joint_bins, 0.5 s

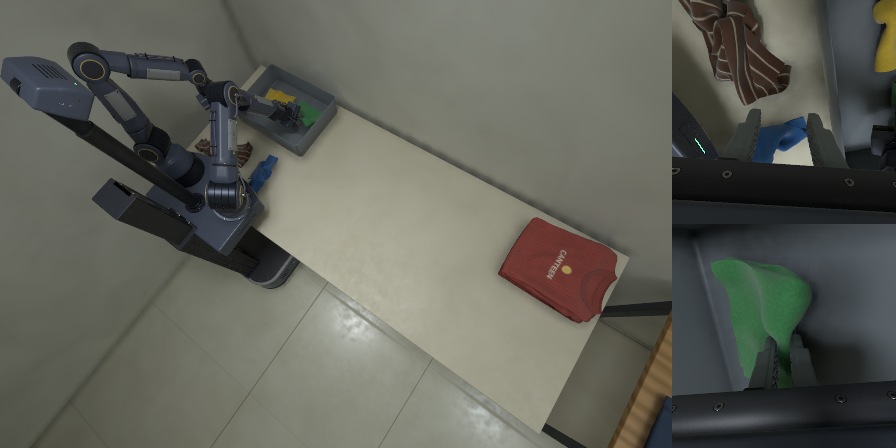R joints -35 75 -31 87 -38 1 153, 607 -43 49, 51 1 -86, -86 -1 -51, 11. L joints -50 20 -34 118 -11 52 95, 358 130 272, -1 0 -100, 94 -33 0, 44. Torso joints 589. Base. Camera 5 -894 1341, 18 28 -94, 57 -81 -13

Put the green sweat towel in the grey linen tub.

116 137 116 139 138 113 133 19 128 128 128 128 128 128 128 102 128 128 128 128
